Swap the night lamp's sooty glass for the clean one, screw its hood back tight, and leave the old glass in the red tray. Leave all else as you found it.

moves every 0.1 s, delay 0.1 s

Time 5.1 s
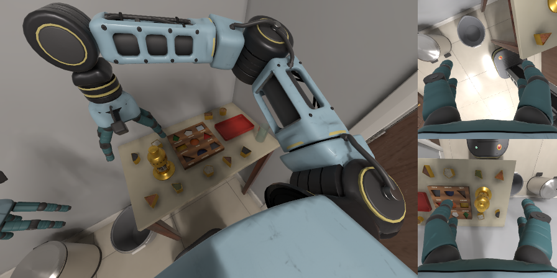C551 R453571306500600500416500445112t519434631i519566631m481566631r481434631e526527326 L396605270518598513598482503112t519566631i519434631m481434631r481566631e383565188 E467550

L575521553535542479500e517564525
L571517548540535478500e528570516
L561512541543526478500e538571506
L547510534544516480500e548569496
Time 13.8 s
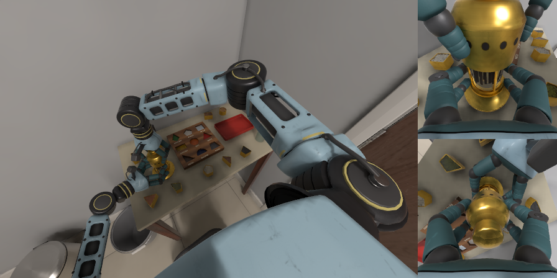C551 R449617324500600500400500507053t520467630i519536631m481534631r481467631e523547331 L448635322556528578581500442044t518530629i519470630m481462631r481538631e432619204 E467550

R501501499500475500500e499500500
R501499498500472500500
R501499498500461500500
R501499498500448500500
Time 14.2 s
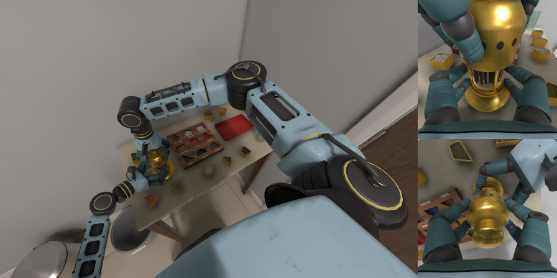C551 R449618323500600500403500475053t520467630i519536631m481534631r481467631e524547330 L448636322556527578581500441044t518530630i519470630m481462631r481538631e433619204 E467550

R501499499500439500500e500502500
R501499499500435500500
R501499499500434500500
R501499498500434500500e499503500
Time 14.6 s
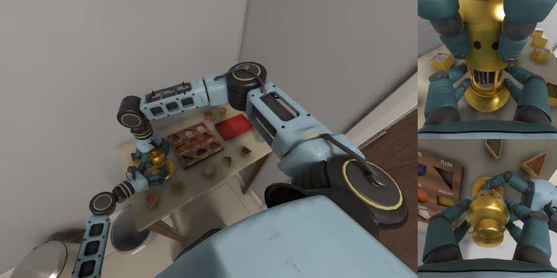C551 R449617323500600500444500417053t520467630i519536631m481534631r481467631e524548330 L448635322556527578581500441044t518530630i519470631m481462631r481538631e433619204 E467550

R501498498500435500500
R502498498500435500500i501458484m501459484r501540484
R502498499500435500500i501458484m501459484r501540484e499502500
R502498499500434500500i501458484m501459484r501540484
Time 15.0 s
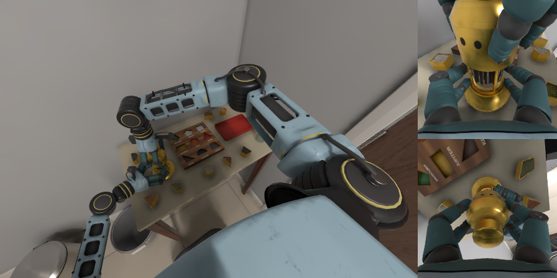C551 R449617323500600500529500404053t520467630i519536631m481534631r481467631e524549331 L448635322557527578581500441044t518530630i519470631m481462631r481538631e433619204 E467550

R502498499500434500500i501458484m501459484r501540484
R502498499500434500500i501458484m501459484r501540484e500501500
R502498499500435500500i502458484m502459484r502540484
R502498499500438500500t499521494i501467490m501468490r501532490
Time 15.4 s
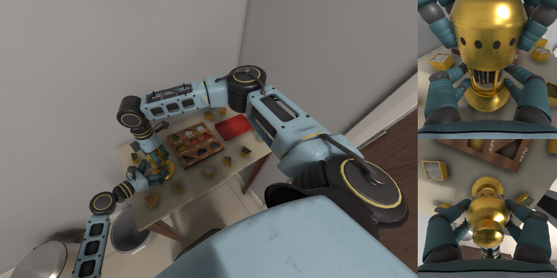C551 R449617323500600500584500445053t520467630i519536631m481534631r481467631e524550331 L448635322557527578581500441044t518530630i519470631m481462631r481538631e433619204 E467550

R502498499500456500500t499507499i500488498m500488498r500511498
R502498500500475500500t500499500i500501500m500501500r500499500
R502498500500490500500t500497500i500503500m500503500r500497500
R501498499501499500500t500496500i500505500m500505500r500496500e497495499
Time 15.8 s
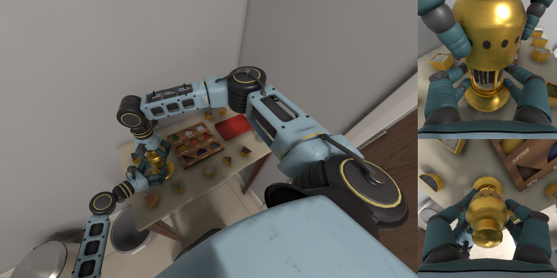C551 R449617323500600499600500491057t520464630i519537631m481536631r481464631e525550331 L448635322556527578581500441044t518530630i519470631m481462631r481538631e433619204 E467550

R501499499501520500500t499494500i500507500m500507500r500494500
R501499499500541500500t499494501i500503500m500505500r500495500
R501500499500557500500t499497501r500497500
R501499499500563500500e497498499
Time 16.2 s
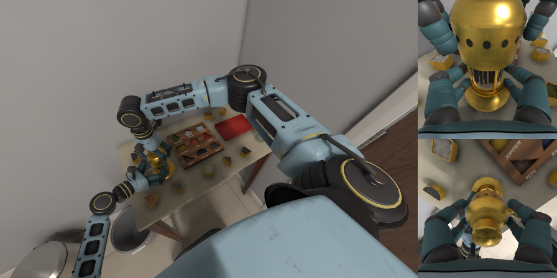C551 R449617323500600500593500464068t519458631i519542631m481541631r481458631e524549331 L448635322557527578581500441044t518530630i519470631m481462631r481538631e432619204 E467550

R500499499500564500500t500501500
R500499499500564500500
R500499499500564500500e497497499
R501499499500564500500
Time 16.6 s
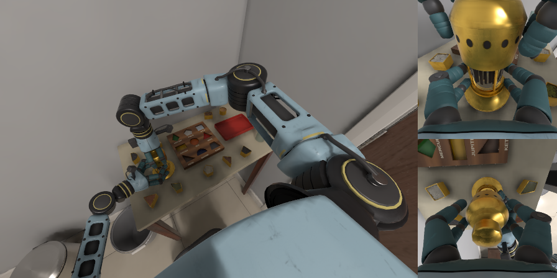C551 R449616323500600500541500409068t519458631i519542631m481542631r481458631e524548331 L448635322557528578581500441044t518530630i519470631m481462631r481538631e432619204 E467550

R501499499500564500500
R501500499500564500500
R500500499500564500500e498497499
R500499499500564500500
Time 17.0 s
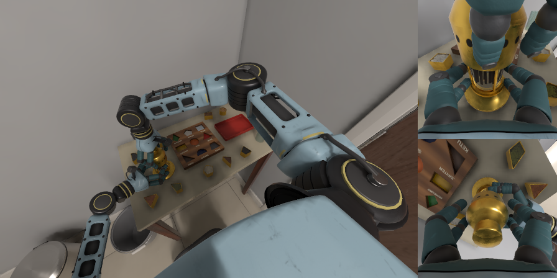C551 R449617323500600500465500406068t519458631i519542631m481542631r481458631e524548331 L448635322557528578581500441044t518530630i519470631m481462631r481538631e432619204 E467550

R500499499500564500500
R501500498500564500500
R501500498500564500500e498497499
R501499499500564500500
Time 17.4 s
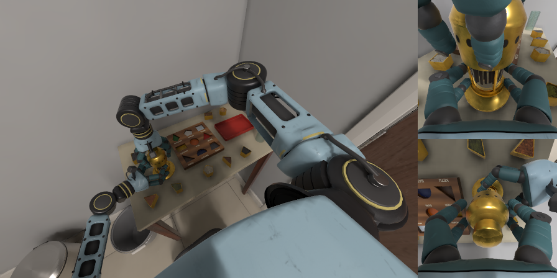C551 R449617323500600500409500458068t519458631i519542631m481542631r481458631e524547330 L448635322557528578581500441044t518530630i519470631m481462631r481538631e432619204 E467550

R500499499500564500500
R500499499500564500500 Lt500481496m500544485
R500499499500565500500e499495499
R501499499500565500500
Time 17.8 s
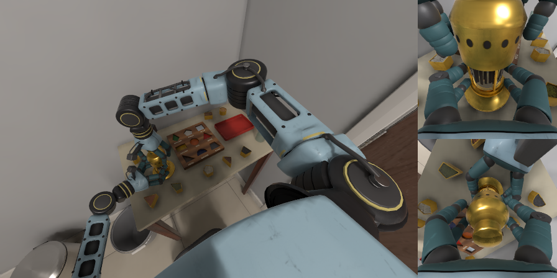C551 R449617323500600500406500534068t519458631i519542631m481542631r481458631e524546330 L448635322557527578581500441044t518530630i519470631m481462631r481538631e432619204 E467550

R501499499501564500500
R501500499501564500500
R500499499500564500500e499497499
R500499499500564501500
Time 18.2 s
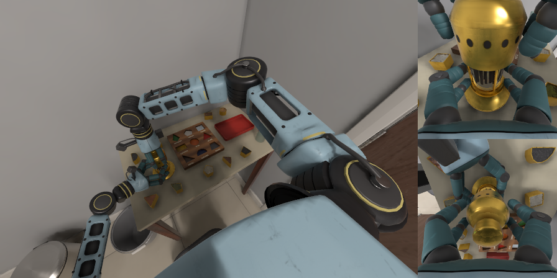C551 R449617323501600500458500591068t519458631i519542631m481542631r481458631e523545330 L448635322557527578581500441044t518530630i519470631m481462631r481538631e433619204 E467550

R501499499500564500500
R501499499500564500500e499496499
R501499499500564500500
R500499499501561500500t500506500i500494500m500494500r500506500
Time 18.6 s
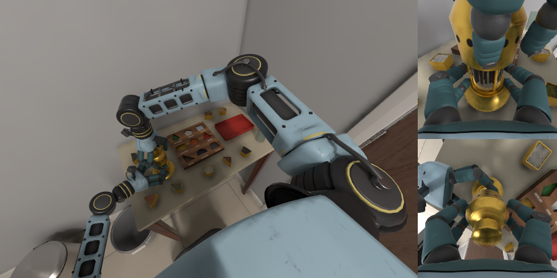C551 R449617323500600499534501594068t519458631i519542631m481542631r481458631e523544330 L448635322557527578581500441044t518530630i519470631m481462631r481538631e432619204 E467550

R501500498501544500500t500512500i500488500m500488500r500512500e499497499
R501500499500524500500t500504500i500497500m500496500r500504500
R501499499t500506499i500490499m500489499r500510499
R501499499500502500500t500517496i500474494m500474494r500525494
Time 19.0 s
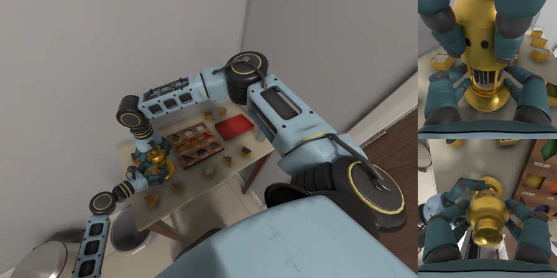C551 R449617323500600500574500567058t519463631i519537631m481537631r481464631e523542329 L448635322557527578581500441044t518530630i519470631m481462631r481538631e433619204 E467550

Rt500528492i500459486m500459486r500540486
Rt499528492i500459485m500459485r500540485
R501499499
R501499499500496500500
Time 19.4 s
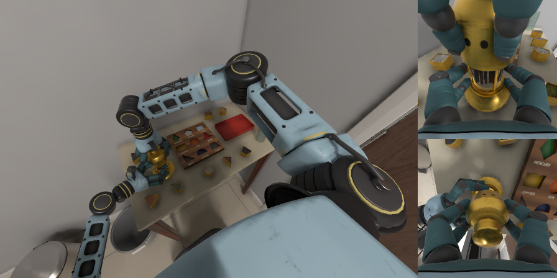C551 R449617323500600500574500567053t519466630i519534631m481534631r481466631e523542329 L448635322557527578581500441044t518530630i519470631m481462631r481538631e433619204 E467550

R501499499500478500500
R501499499500458500500e500501500
R501499499500443500500
R501499499500438500500
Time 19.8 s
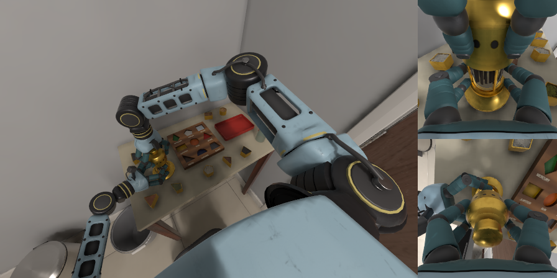C551 R449617323500600500550500586053t519466630i519535631m481535631r481466631e523543329 L448635322557527578581500441044t518530630i519470631m481462631r481538631e433619204 E467550

R501499499500437500500
R501499499499436501500e501504501
R501499499499436500500
R501499499500436500500
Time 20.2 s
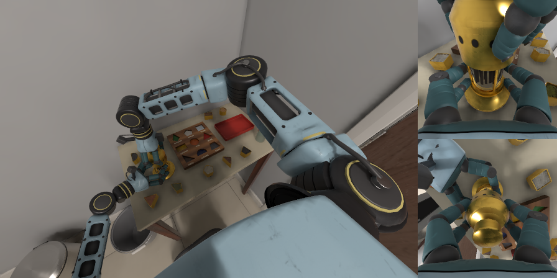C551 R449617323500600500476500597053t519466630i519535631m481535631r481466631e523544330 L448635322557527578581500441044t518530630i519470631m481462631r481538631e433619204 E467550

R501499499500436500500
R501499499500436500500e501505501
R500499499499436500500
R500499499499437500500e500502500
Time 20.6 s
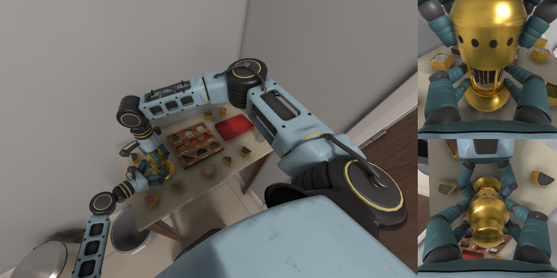C551 R449617323500600500410500544053t519466630i519535631m481535631r481466631e524546330 L448636322557527578581500441044t518530630i519470631m481462631r481538631e433619204 E467550

R501499499500437500500
R501499499500436500500
R500499498500436500500e500503500
R500499498500436499500
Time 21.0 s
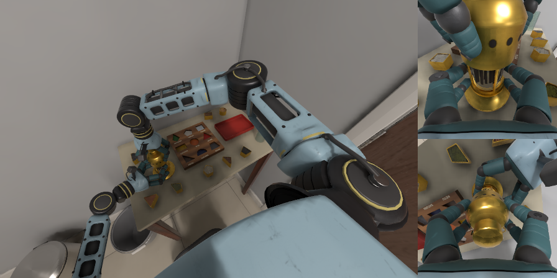C551 R449617323500600500403500478053t519466630i519535631m481535631r481466631e524547330 L448635322557527578581500441044t518530630i519470631m481462631r481538631e433619204 E467550

R501499498500436499500
R501499498500436500500e499502500
R501499499500436500500
R501499499500437500500
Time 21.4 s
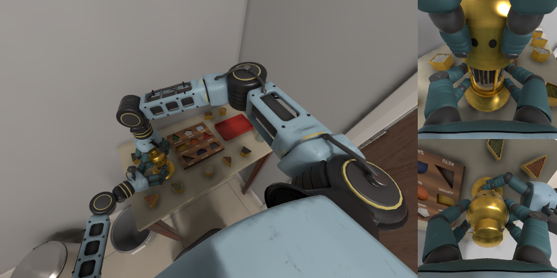C551 R449617323500600500446500416053t519466630i519535631m481535631r481466631e524548330 L448635322557527578581500441044t518530630i519470631m481462631r481538631e433619204 E467550

R501499499500437500500e500502500
R501499499500436500500
R501499499500436500500
R501499499501436500500e500503500
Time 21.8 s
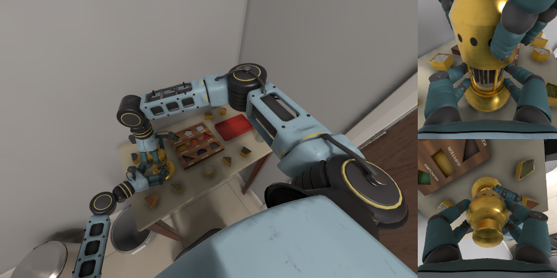C551 R449617323500600500521500402053t519466630i519535631m481535631r481466631e524549331 L448635322557527578581500441044t518530630i519470631m481462631r481538631e433619204 E467550

R501499499501436500500
R501499499500436500500e500501500
R501499499500437500500
R501499499500440500500t499520495i500468490m500468490r500530491
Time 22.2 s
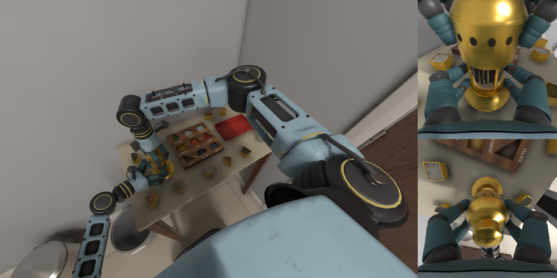C551 R449617323500600500583500445053t519466630i519534631m481535631r481466631e524550331 L448636322557527578581500441044t518530630i519470631m481462631r481538631e433619204 E467550

R501499499501457500500t500507499i500489498m500489498r500511498
R501499499500476500500t500499500i500501500m500501500r500499500
R501499499500490500500t500497500i500503500m500503500r500497500
R501499499500499500500t500496500i500505500m500505500r500496500
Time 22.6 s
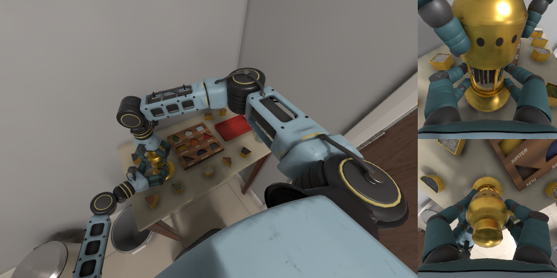C551 R449617323500600500599500490057t520464630i519536631m481536631r481464631e524551331 L448636322556527578581500441044t518530630i519470631m481462631r481538631e433619204 E467550

R501499499500520500500t499494500i500506500m500506500r500494500e499497499
R501499499500542500500m500504500r500494500 Le501504500
R501499499501557500500t499498500i500502500r500497500
R501499499501562500500
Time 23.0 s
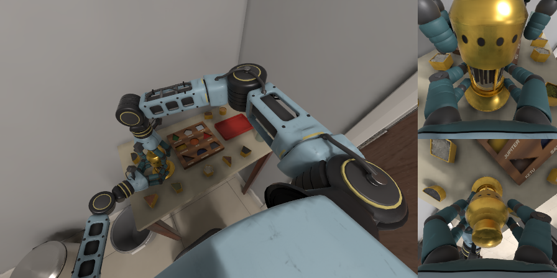C551 R449616323500600499592500462068t519458630i519542631m481541631r481458631e524549331 L448635322557527578581500441044t518530630i519470631m481462631r481538631e432619204 E467551

R501500499500564500500
R500500499500564500500
R500499499500564500500e498498499
R500500499500564500500
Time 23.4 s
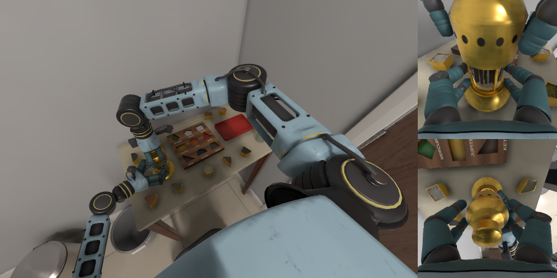C551 R449616323500600500540500408068t518458630i519542631m481542631r481458631e524549331 L448635322557527578581500441044t518530630i519470631m481462631r481538631e433619204 E467550

R501499499500564500500
R501499499500564500500
R501499499500564500500e497496499
R500499499500565500500
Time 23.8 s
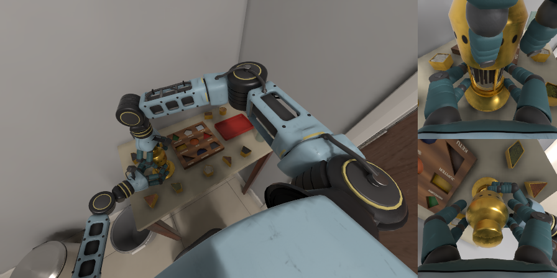C551 R449616323500600500464500407068t518458630i519542631m481542631r481458631e524548331 L448635322557527578581500441044t518530630i519470631m481462631r481538631e433619204 E467550

R500499499500565500500
R501500499500564500500 Li499535485m499544485r499455482
R501500499500564500500e498496499
R501499499500564500500
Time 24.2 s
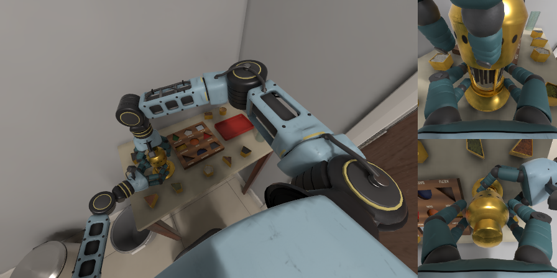C551 R449616323500600500408500460068t518458630i519542631m481542631r481458631e524547330 L448635322557527578581500441044t518530630i519470631m481462631r481538631e433619204 E467550

R500499499500564500500 Li499535486m499544485r499456483
R500499498500564500500
R500500498500564500500 Li499535485m499544484r499455482
R501499499500564500500e497496499
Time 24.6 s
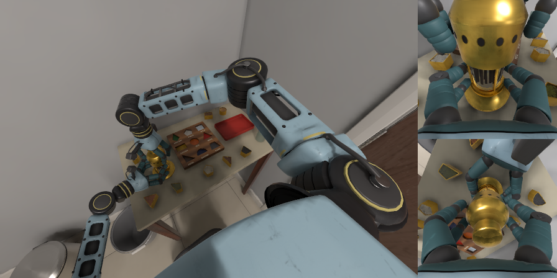C551 R449616323500600500407500536068t518458630i519542631m481542631r481458631e524545330 L448635322557527578581500441044t518530630i519470631m481462631r481538631e433619204 E467550

R501499499500564500500
R501499499501564500500 Li499535485m499543485r499456483
R501499499501564500500e498496499
R501499499500564500500 Li499535485m499544485r499455482
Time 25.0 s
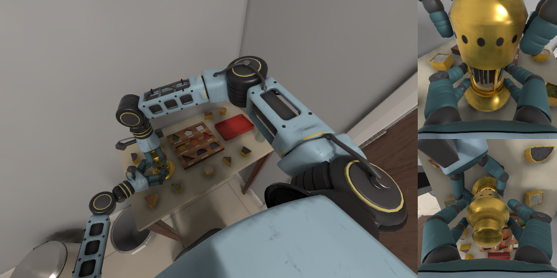C551 R449616323500600500459500591068t518458630i519542631m481542631r481458631e523545330 L448635322557527578581500441044t518530630i519470631m481462631r481538631e433619204 E467550

R501499499500564500500
R500500499500564500500e499497499
R500500499501564500500 Li499535485m499544485r499456483
R500499499501561500500t500507501i500494500m500494500r500506500e498494498
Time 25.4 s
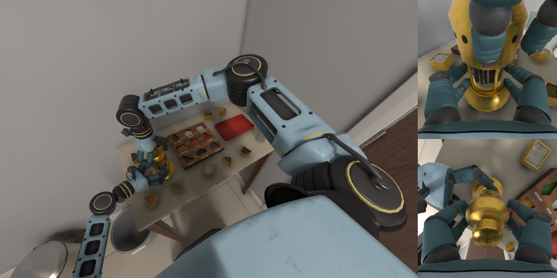C551 R449617323500600500535500594068t518458630i519542631m481542631r481458631e523544330 L448635322557527578581500441044t518530630i519470631m481462631r481538631e433619204 E467550

R501499499500544500500t500502500i500498500m500498500r500502500
R501499499500524500500t500509500i500487499m500487499r500513499 Li499535485m499544485r499455482
Rt500505500i500495500m500495500r500505500
Rt500500501i500499500m500499500r500505500 Li499535486m499544485r499456483
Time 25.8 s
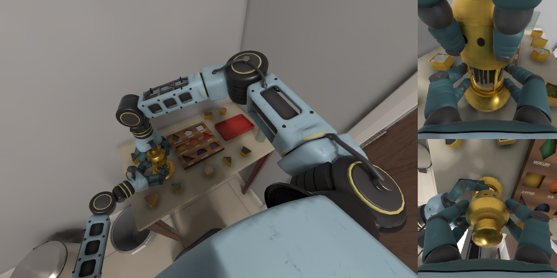C551 R449616323500600500575500566057t518463631i519536631m481536631r481464631e523542329 L448635322557527578581500441044t518530630i519470631m481462631r481538631e433619204 E467550

Rt500510499i500485498m500484498r500515498 Li499535485m499544485r499456483
Rt500522495i500468491m500468491r500531492
Rt500530491i500456483m500456483r500543484 Li499535485m499544485r499456482
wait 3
R502499499
hold
hold
R502500499500479500500
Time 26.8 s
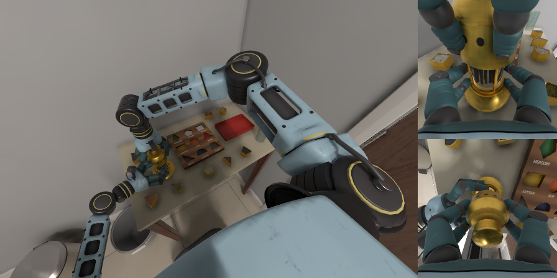C551 R449616323500600500575500566053t519466631i519535631m481535631r481466631e523542329 L448635322557527578581500441044t518530630i519470631m481462631r481538631e433619204 E467550

R502500499500457500500e501504501
R502499499500442500500
R502499499500437500500
R502500500500436501500e501504501 Li499535485m499544485r499456483
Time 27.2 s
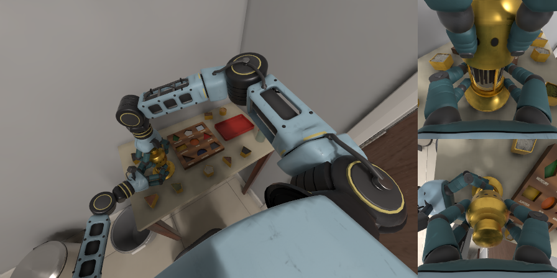C551 R449617323501600500544500590053t519466631i519535631m481535631r481466631e523543330 L448635322557527578581500441044t518530630i519470630m481462631r481538631e433619204 E467550

R501500499500435501500 Li499535485m499544485r499456483
R502499499500435500500 Li499535485m499544485r499456483
R502499499500435500500e501505501 Li499535485m499544484r499456482
R502499500500436500500 Li499535485m499544485r499456483
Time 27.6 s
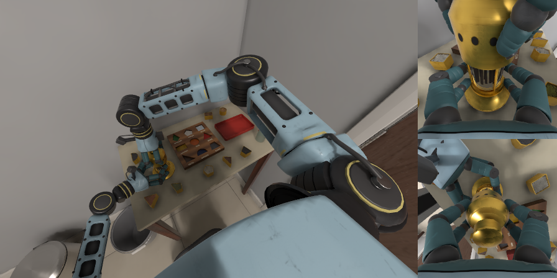C551 R449616323500600500469500595053t519466631i519535631m481535631r481466631e524544330 L448635322557527578581500441044t518530630i519470630m481462631r481538631e433619204 E467550

R501500499500436500500e499502500 Li499535485m499543485r499456483
R502500499500436500500 Li499535485m499543485r499456483
R502499499500436500500 Li499535485m499544484r499456482
R502499499499436500500 Li499535485m499544484r499456482
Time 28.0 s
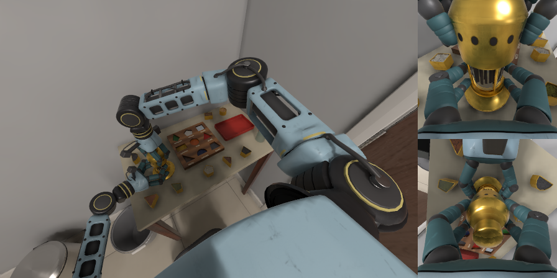C551 R449617323500600501411500546053t519466631i519535631m481535631r481466631e524545330 L448635322557527578581500441044t518530630i519470631m481462631r481538631e433619204 E467550

R502500499500436499500e500503500 Li499535485m499543485r499456483
R501500499500436499500 Li499535485m499543485r499456483
R501499499500437500500
R501499499500437500500e499502500 Li499535485m499543485r499455482
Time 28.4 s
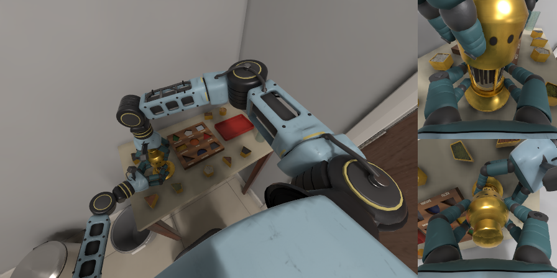C551 R449616323500600501408500461053t519466631i519535631m481535631r481466631e524547331 L448635322557527578581500441044t518530630i519470630m481462631r481538631e433619204 E467550

R501500499500436500500 Li499535485m499543485r499455482
R501500499500436499500 Li499535485m499543485r499456483
R501500498500436499500 Li499535485m499543485r499456483
R501500498500436499500e498502499 Li499535485m499543485r499456482
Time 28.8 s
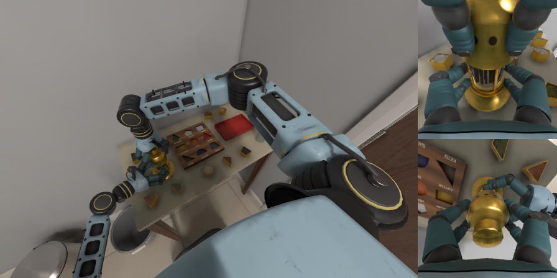C551 R449616323499600500453500412053t519466631i519535631m481535631r481466631e524548331 L448635322557527578581500441044t518530630i519470630m481462631r481538631e433619204 E467550

R502500499500436500500 Li499535485m499543485r499456483e500500500
R501500499500436500500 Li499535485m499543485r499456482
R501500499500436500500 Li499535485m499543485r499456482
R502500499501437500500 Li499535485m499543485r499456483
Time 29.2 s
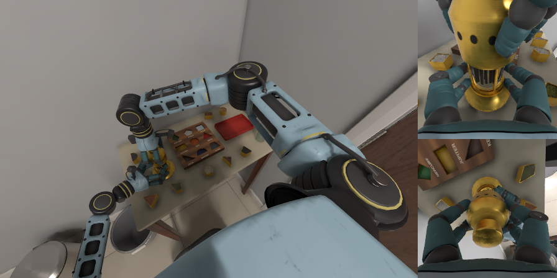C551 R449616323500600500528500404053t519466631i519535631m481535631r481466631e525548331 L448635322557527578581500441044t518530630i519470630m481462631r481538631e433619204 E467550

R502500499501437500500 Li499535485m499543485r499456483
R502500499501436500500e500502500 Li499535485m499543485r499456483
R502500499500439500500t499521495i501467490m501466490r501532490 Li499535485m499543485r499455482
R502500499500456500500t500507499i500488498m500488498r500512498 Li499535485m499543485r499455482
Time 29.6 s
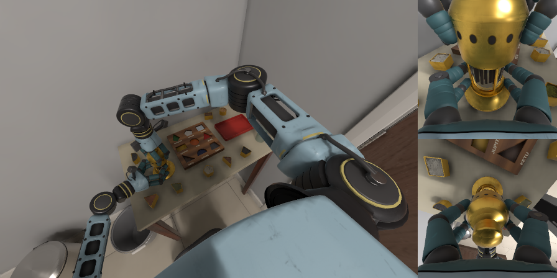C551 R449616323500600500587500451053t519466631i519535631m481535631r481466631e525550331 L448635322557527578581500441044t518530630i519470630m481462631r481538631e433619204 E467550

R502500499500476500500t500499500i500501500m500501500r500499500 Li499535485m499543485r499456483
R501500499501491500500t500497500i500503500m500503500r500497500 Li499535485m499543485r499456483
R501500499501500500500t500496500i500505500m500505500r500496500 Li499535485m499543485r499456483
R501500499500520500500t500495500i500507500m500507500r500495500 Li499535485m499543485r499456483
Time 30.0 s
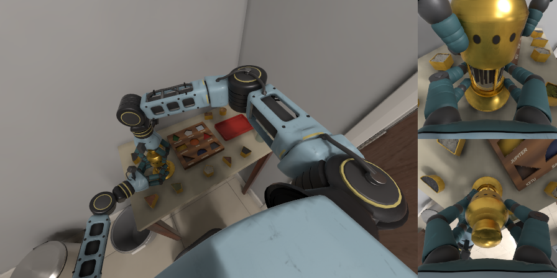C551 R449616323500600500599500489057t519463631i519536631m481536631r481463631e525550331 L448635322556527578581500441044t518530630i519470631m481462631r481538631e433619204 E467550

R501499499500541500500i500505500m500505500r500495500e498496499 Li499535485m499543485r499455482
R501499499500557500500i500502500m500502500r500498500 Li499535485m499543485r499455482
R500499499500563500500t499500500 Li499535485m499543485r499456483
R500499499500564500500 Li499535485m499543485r499456483
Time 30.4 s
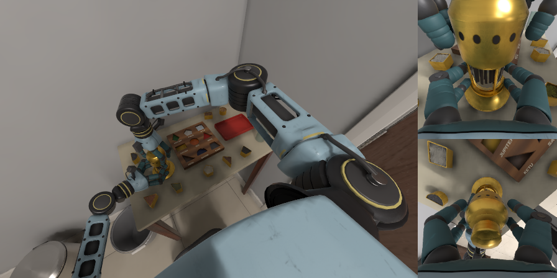C551 R449616323500600500588500452067t519458631i519542631m481542631r481458631e525548331 L448635322557527578581500441044t518530630i519470631m481462631r481538631e433619204 E467550

R500499499500564500500e497497499 Li499535485m499543485r499456483
R501499499500564500500 Li499535485m499543485r499456483
R501499499500564500500 Li499535485m499543485r499456483
R501499499500564500500 Li499535485m499543485r499456483
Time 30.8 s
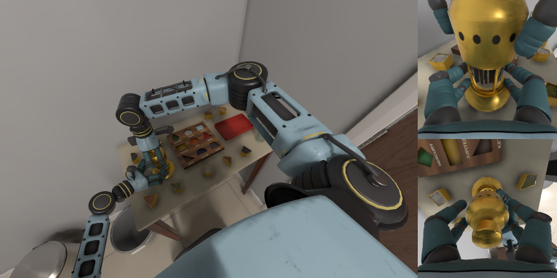C551 R449615323500600500529500404067t518458631i519542631m481542631r481458631e524547331 L448635322557527578581500441044t518530630i519470631m481462631r481538631e433619204 E467550

R501500499500564500500e497497499 Li499535485m499543485r499456483
R500500499500564500500 Li499535485m499543485r499456483
R500499499500564500500 Li499535485m499543485r499456483
R501499499500564500500 Li499535485m499543485r499456483
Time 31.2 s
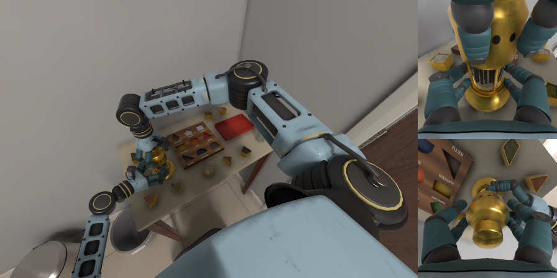C551 R449616323500600500453500412067t518458631i519542631m481542631r481458631e524547330 L448635322557527578581500441044t518530630i519470631m481462631r481538631e433619204 E467550

R501499499500564500500e500498500 Li499535485m499543485r499456483
R501500499500564500500 Li499535485m499543485r499456483
R500500499500565500500 Li499535485m499543485r499456483
R501500498500565500500e498498499 Li499535485m499543485r499456483
